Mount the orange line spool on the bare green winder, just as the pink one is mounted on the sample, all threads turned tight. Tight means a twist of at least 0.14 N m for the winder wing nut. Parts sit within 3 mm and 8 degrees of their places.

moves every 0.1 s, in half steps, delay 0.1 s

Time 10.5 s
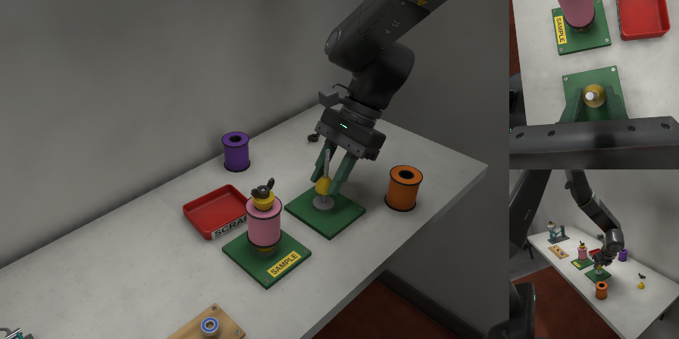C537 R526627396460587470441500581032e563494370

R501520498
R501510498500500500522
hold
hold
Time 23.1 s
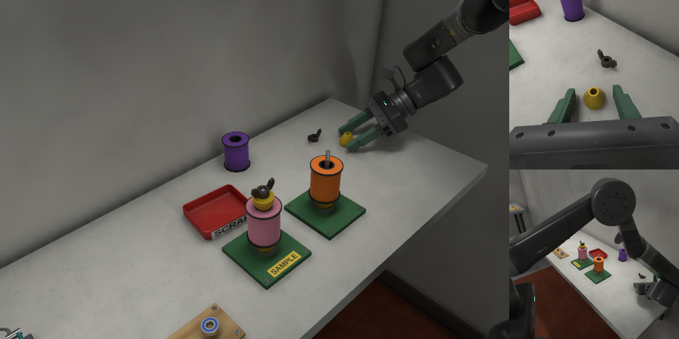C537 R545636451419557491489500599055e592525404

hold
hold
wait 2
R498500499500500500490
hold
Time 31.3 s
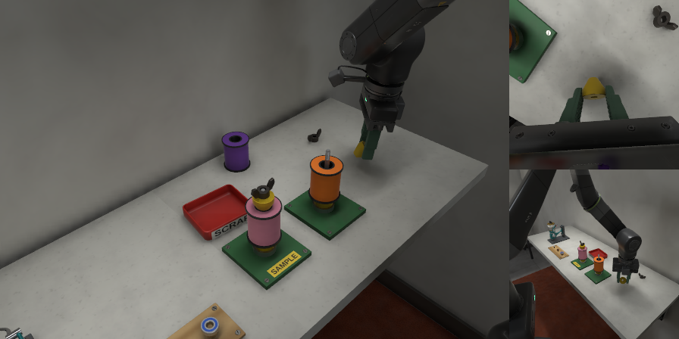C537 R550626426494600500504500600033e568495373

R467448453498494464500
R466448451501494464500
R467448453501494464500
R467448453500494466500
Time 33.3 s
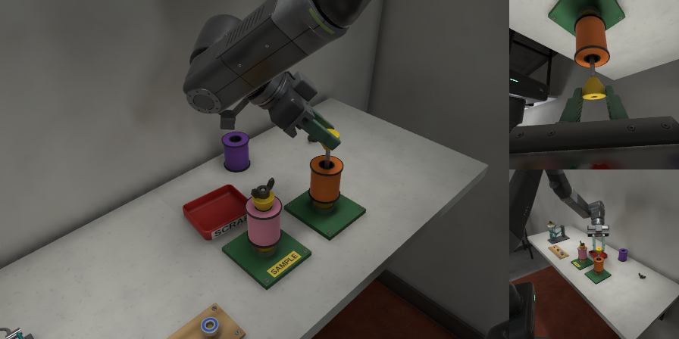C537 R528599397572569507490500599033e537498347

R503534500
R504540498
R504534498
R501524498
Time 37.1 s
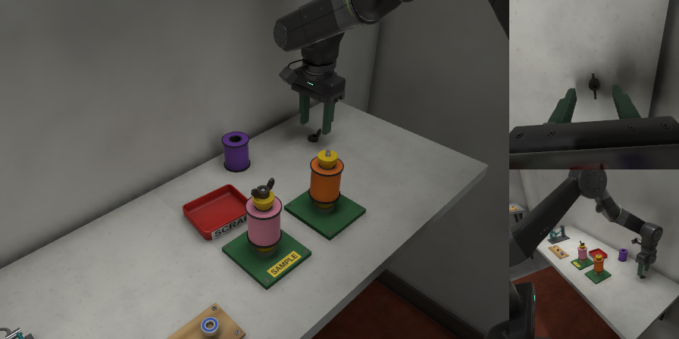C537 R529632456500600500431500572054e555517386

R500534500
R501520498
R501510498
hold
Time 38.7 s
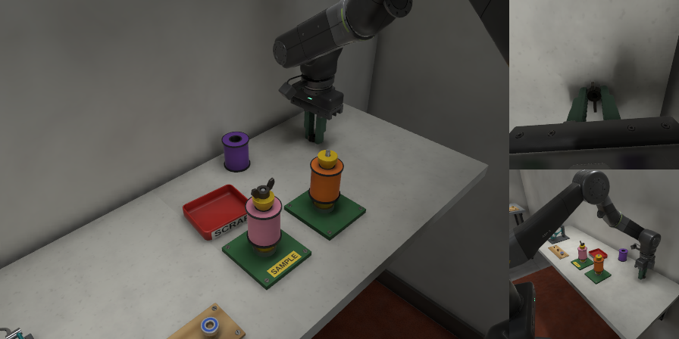C537 R529639456500600500431500572019e553522388

hold
hold
R502466497
R501428491
R501410478
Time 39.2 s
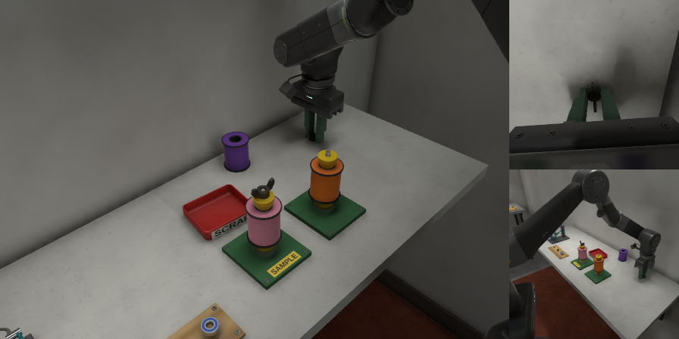C537 R529636456500600501431500572019e554520387

R499414463
R499424446498502499500
R499436428
R500448417
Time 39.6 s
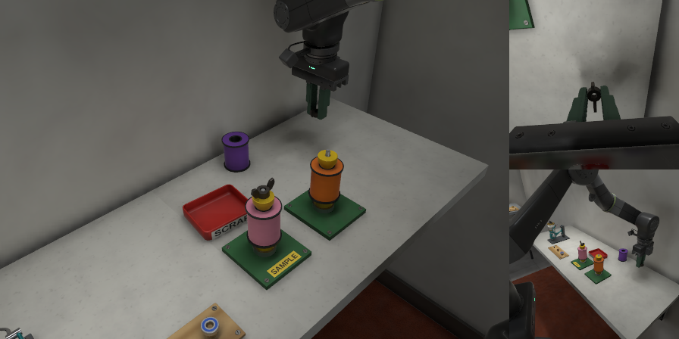C537 R529617448500600501431500573019e557505378

R498460408
R498468406
R498470406
R498468406499502502500
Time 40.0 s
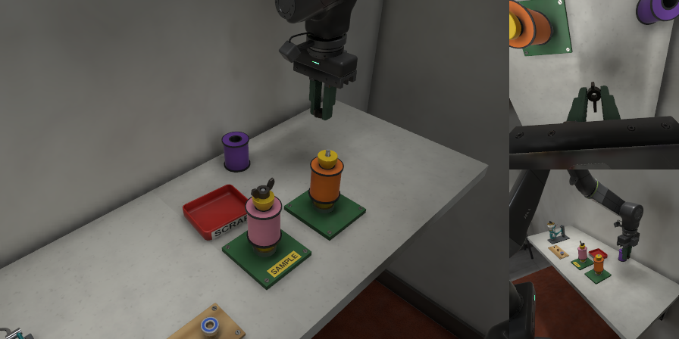C537 R528607429500600501432500573019e560492363

R498468406
R498470406
R498476408
R500496427
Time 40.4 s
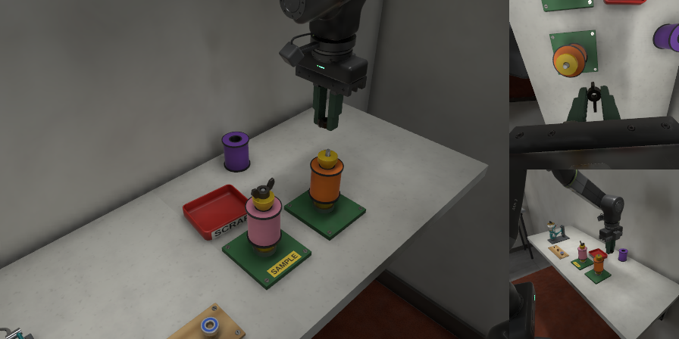C537 R527600408500600501432499574019e564481349

R500518451
R501518478
R502508494
hold
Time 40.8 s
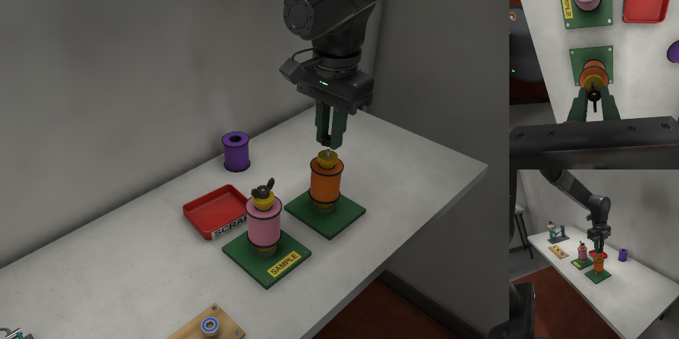C537 R527601397500600500432500573019e565478343

hold
R501508498
R501516498
R501520498
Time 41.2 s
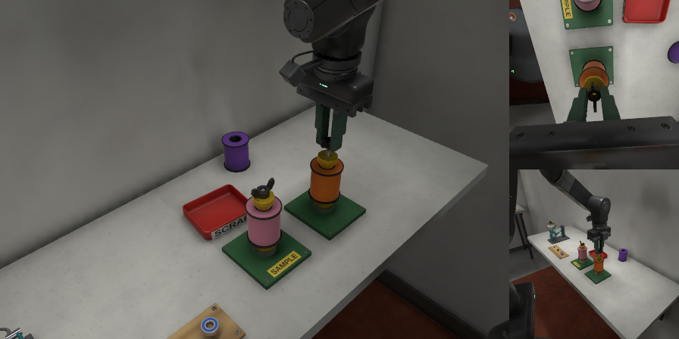C537 R527602397500600500432500574019e564479343

R501520498
R501514498
hold
R501502498500502500500
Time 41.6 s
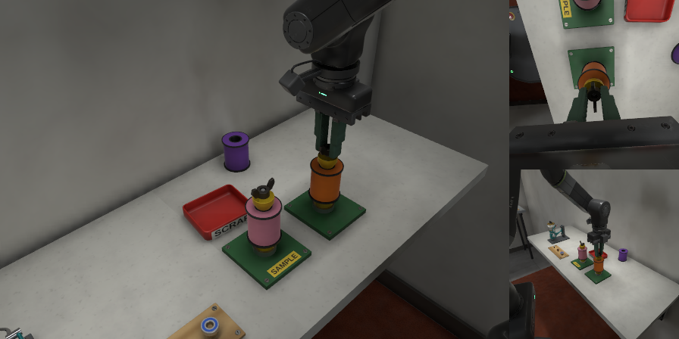C537 R527605397500600500432500573019e563480344

hold
hold
R501502498500546500500
R501502498500592500500
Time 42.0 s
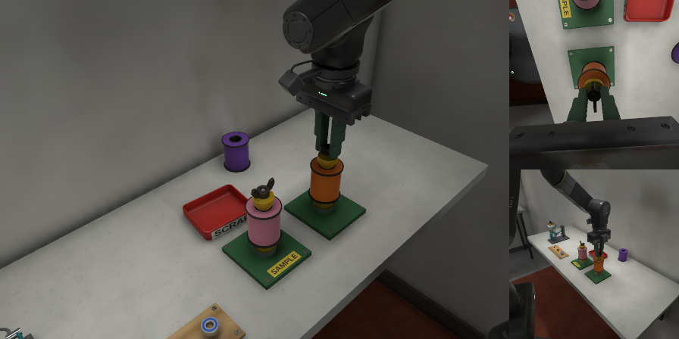C537 R527605397500600500437500577019e563480344

R501502498500606500500
R501502498500600500529
R501502498500562500500
R501502498500522500500
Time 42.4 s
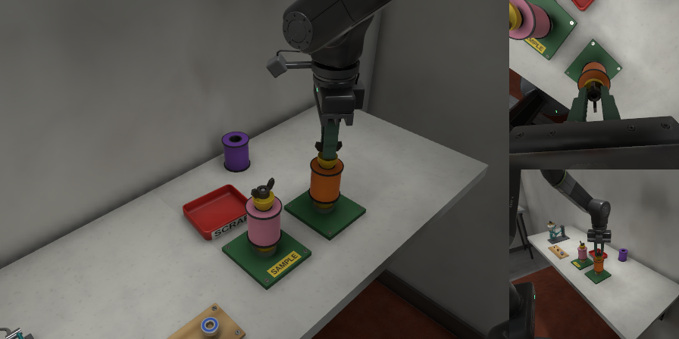C537 R527605397500600500505500600019e563480344

hold
hold
hold
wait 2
R502484490
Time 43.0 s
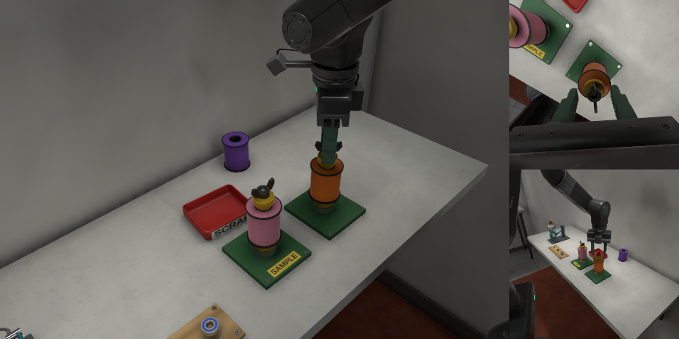C537 R526606397500600500510500600048e562480345

R505470479
R520480482500494500500
R537500489500488500500
R535508481500486500500
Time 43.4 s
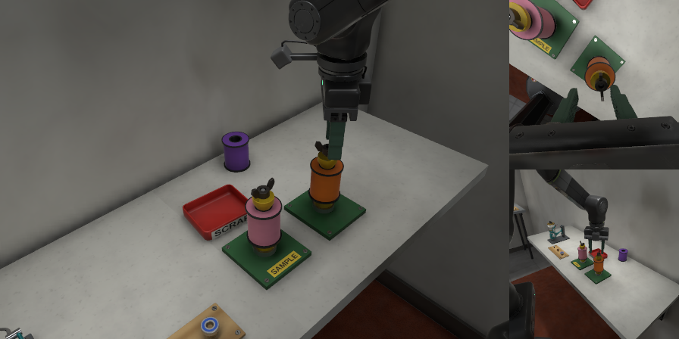C537 R529601394500600500506500600048e566478341

R521504466500486500500
R503500458500486500500
R490500459500486500500
R477502469500486500500
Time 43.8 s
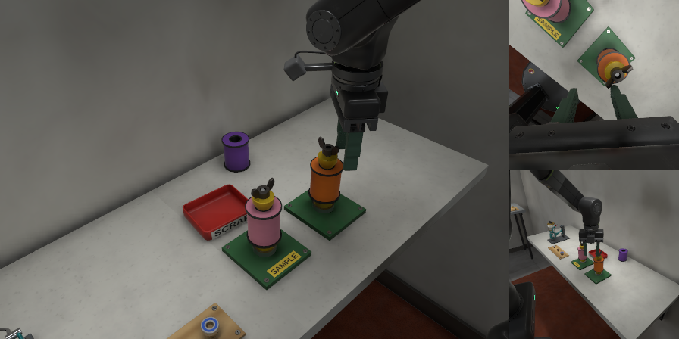C537 R532602387500600500496500600048e569475338

R468502483500486500500
R464502499500486500500
R466502513499488502500
R473502528499486502500
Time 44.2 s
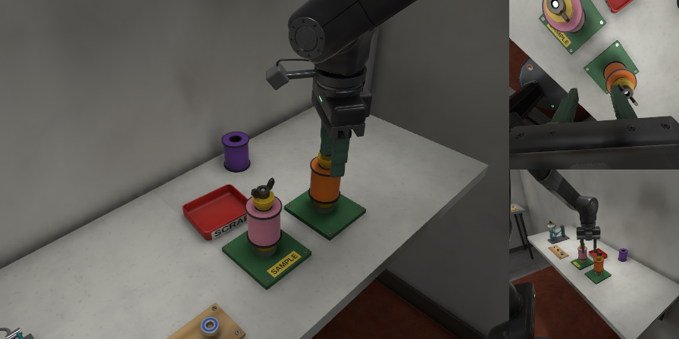C537 R525602384500600500485500599048e566476336

R486502537500486500500
R503502541500486500500
R518502540500486500500
R534502531502486501500
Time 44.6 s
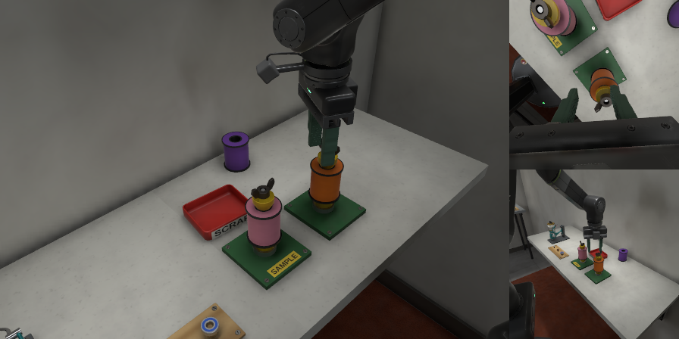C537 R523602392500600500475500597048e563479340

R543502518502488501500
R547500503500488500500
R545500488500486500500
R537502472500486500500
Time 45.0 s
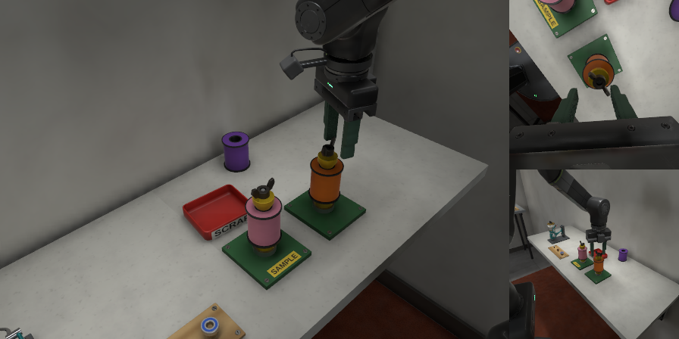C537 R532602395500600500465500594048e566478342

R524502463500486500500
R509502460501486498500
R494502459501488498500
R479500468500488500500
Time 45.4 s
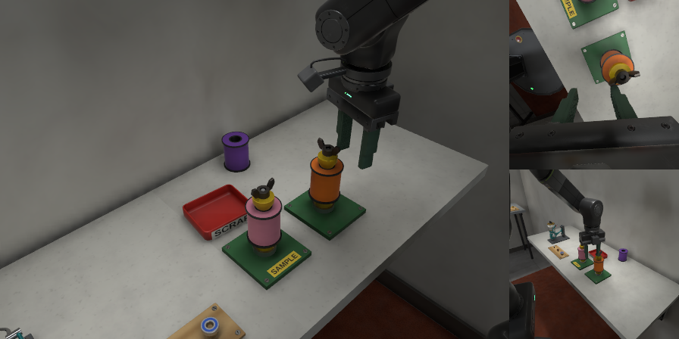C537 R535603388500600501455500589048e570475338

R468502480499486502500
R463502496497486500500
R465502512500486500500
R473502528500486500500
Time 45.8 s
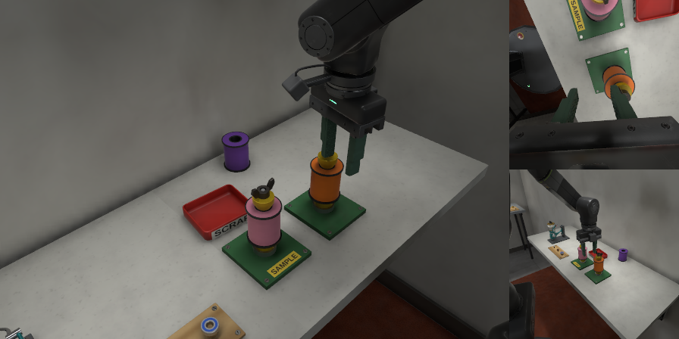C537 R528603385500600500446500584048e567476336

R484502537500486500500
R497502542500486500500
R513502544502486501500
R529502535500486503500
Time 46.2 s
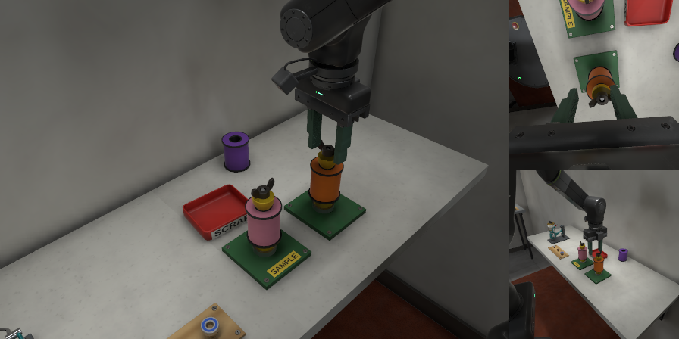C537 R526603393501600500437501578048e564478341

R540500523500488500500
R546500508500488500500
R545500492500486500500
R539502476500486500500
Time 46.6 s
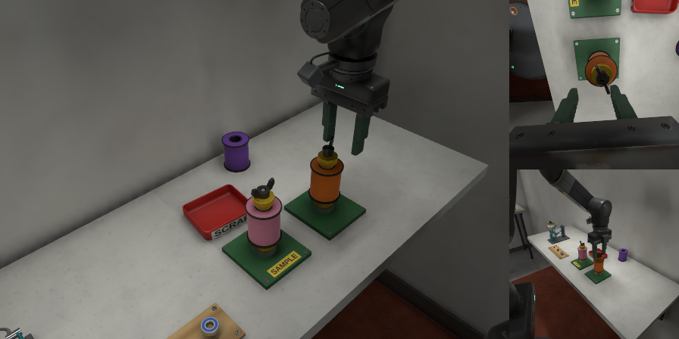C537 R534603397500600500430500571048e567478344

R529502466501488498500
R512502459501488498500
R494502459500486500500
R479500468500486500500
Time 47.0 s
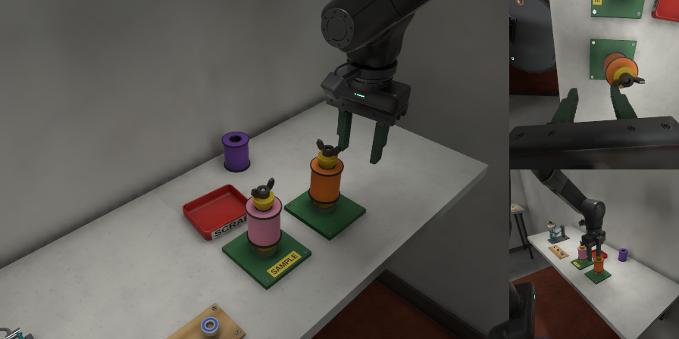C537 R538603390500600500423500564048e570475340

R469502478500486500500
R463502494500486500500
R463502511499486502500
R470502525499486502500
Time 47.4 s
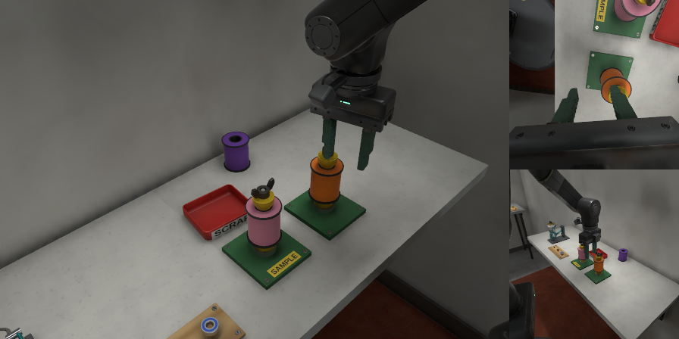C537 R531603387500600501416500555048e568476337

R479502537500486500500
R493502544500486500500
R509502543500486500500
R525502537500488503500
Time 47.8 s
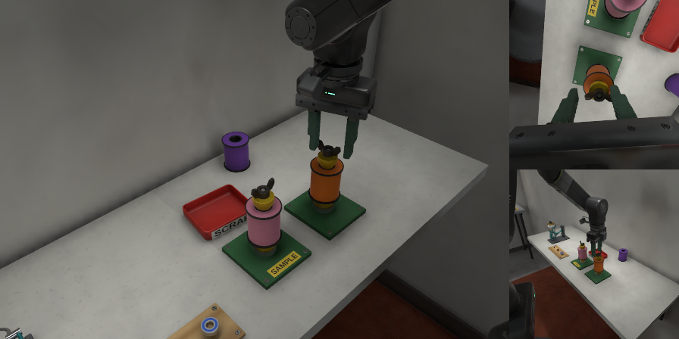C537 R527603395501600500411501545048e564478342

R538500526500486503500
R545500509500486500500
R545502495501488498500
R538502480501488498500
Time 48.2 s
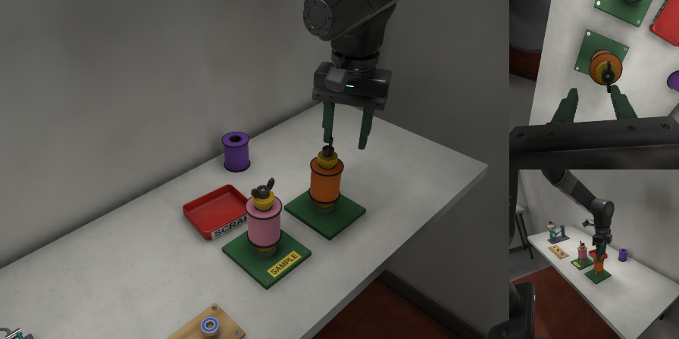C537 R535603400500600500407500536048e567478345

R529502469500486500500
R514502463500486500500
R499500460500486500500
R483502466500486500500
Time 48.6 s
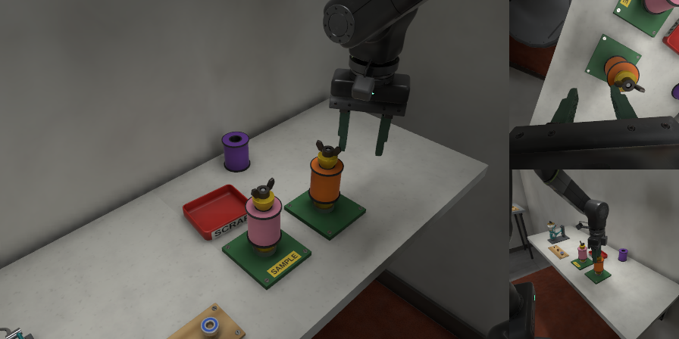C537 R539603394500600500403500526048e571476342

R470502477500486500500
R461502492500486500500
R459502506500488500500
R465502522500486500500
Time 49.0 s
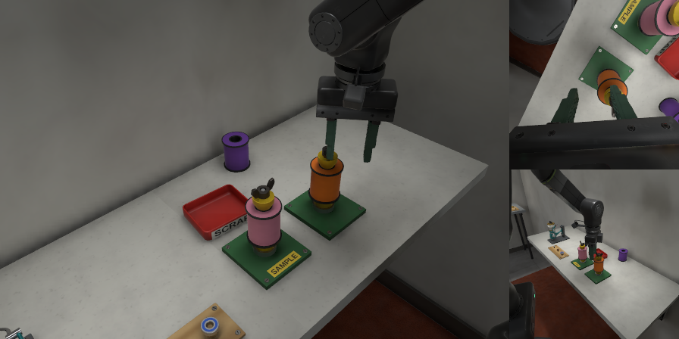C537 R533603390500600500401500516047e568476339

R475502536500486500500
R490502542
R506500541
R520500534
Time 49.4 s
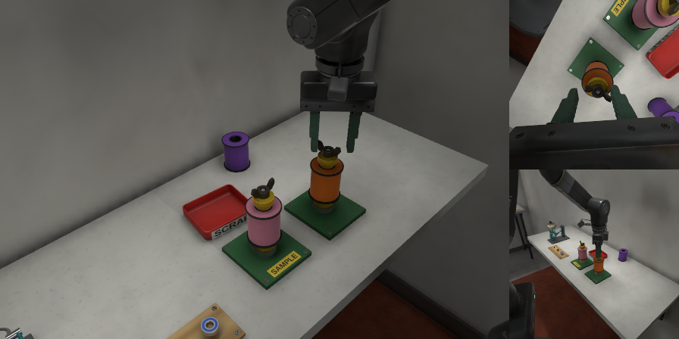C537 R528604397500600500400500508048e564479343

R527502521
R500504493
R473508466500500500500
R475512470
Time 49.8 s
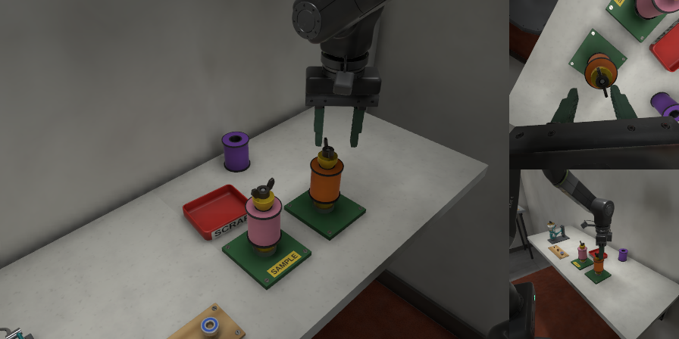C537 R529604399500600500400500509048e565480346

R491516489
R501512498
hold
hold
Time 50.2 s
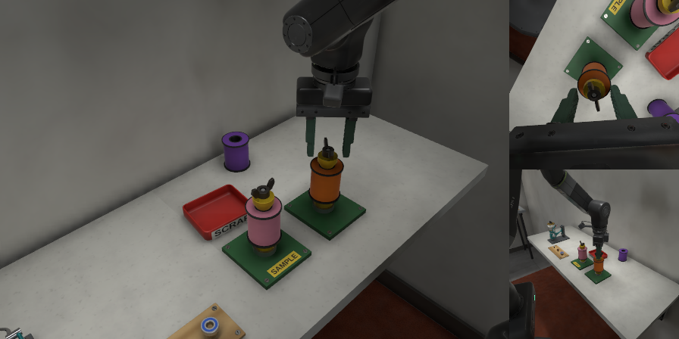C537 R527606397500600500400500509048e562481345

hold
R503502500500500500467
hold
R501500498
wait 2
